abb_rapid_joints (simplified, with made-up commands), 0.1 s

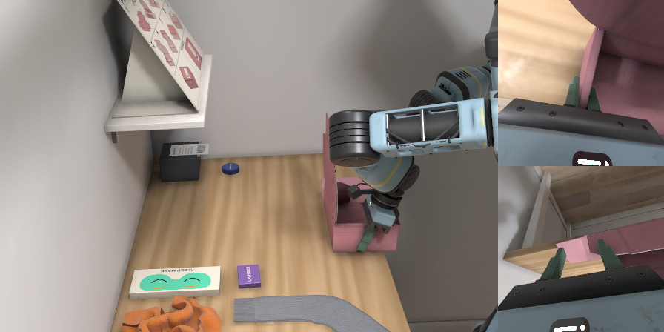R joints 21 64 -44 124 34 -55 35, 375 -292 839, 46 18 -87, -36 93 0, 60. L joints 91 5 -127 103 50 -72 -43, 367 41 800, 36 14 -92, 35 -94 0, 8. Torso joints 503. Base. Camera 79 1449 1716, 34 -83 -44, -93 -35 -5
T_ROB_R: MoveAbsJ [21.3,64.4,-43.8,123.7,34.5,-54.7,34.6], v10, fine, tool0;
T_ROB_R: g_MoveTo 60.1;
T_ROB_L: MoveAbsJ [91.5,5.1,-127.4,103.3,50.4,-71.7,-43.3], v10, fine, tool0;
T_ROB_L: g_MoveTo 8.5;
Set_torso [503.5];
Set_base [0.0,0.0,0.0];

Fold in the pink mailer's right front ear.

T_ROB_L: MoveAbsJ [91.3,5.1,-127.6,103.4,50.0,-71.9,-43.0], v30, fine, tool0;
T_ROB_L: g_MoveTo 0.0;
Set_base [-0.1,0.0,0.0];
